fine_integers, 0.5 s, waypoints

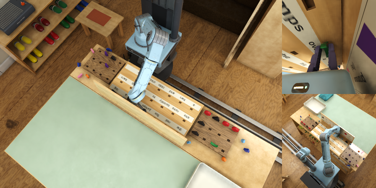R 563 239 18, 11 -19 -98, 99 -2 12, 20. Base. Camera 868 611 1342, -28 -26 -93, -56 83 -6
56346,23897,1774,21022,20375,-774,2015,0,0,0

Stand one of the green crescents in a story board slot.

56368,23897,3276,21022,20369,-762,2153,0,0,0
